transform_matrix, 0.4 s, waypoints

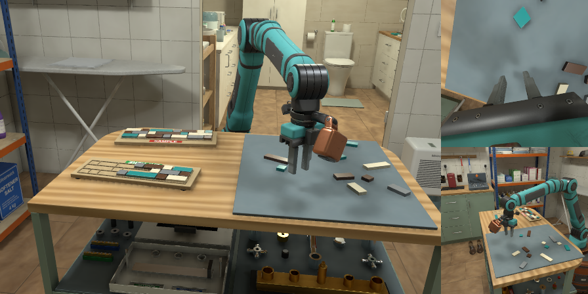R 895 -89 67, -1 0 -100, -33 94 0, 36. Camera 1756 -537 492, -90 25 -37, 26 97 2
matrix: -0.943 -0.333 -0.005 0.895 -0.333 0.943 0.000 -0.089 0.005 0.001 -1.000 0.067; gripper: 0.036

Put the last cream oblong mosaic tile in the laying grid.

matrix: -0.995 -0.101 0.002 0.945 -0.101 0.995 0.000 0.048 -0.002 -0.001 -1.000 0.055
